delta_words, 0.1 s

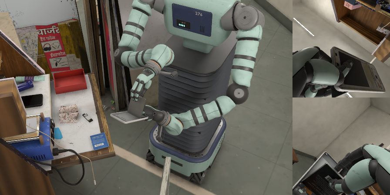R -40 811 897, -34 81 -48, -49 -59 -64, 14, tips 12 25 105, 18 52 105, 3 52 106. L -32 877 883, -40 -61 -69, 67 32 -67, 0, tips 37 -50 93, 17 -33 101, 4 -25 95. Camera 1034, -1 67 74, 100 1 0

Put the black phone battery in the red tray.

R right 2 down 2 away 2 close 9t500505500i500495500m500494500 L right 0 tipaway 0t486474477i497524479m500500500
